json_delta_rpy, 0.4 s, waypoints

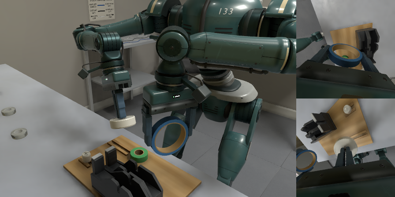R 450 -91 133, 17 34 -92, -35 -85 -38, 5. L 496 103 162, 0 0 -100, 87 -50 0, 93. Base. Camera 902 349 466, -73 -55 -41, -60 80 0

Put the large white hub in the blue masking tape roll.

{"right": {"position": {"x": 0.5, "y": 62.2, "z": 33.6}, "rotation": {"roll": 33.9, "pitch": -13.8, "yaw": -7.1}, "grip": 0.00}, "left": {"position": {"x": 0.0, "y": 0.0, "z": 0.2}, "grip": 0.75}, "base": {"forward": -0.1, "left": -0.1, "turn_left": 0.0}}
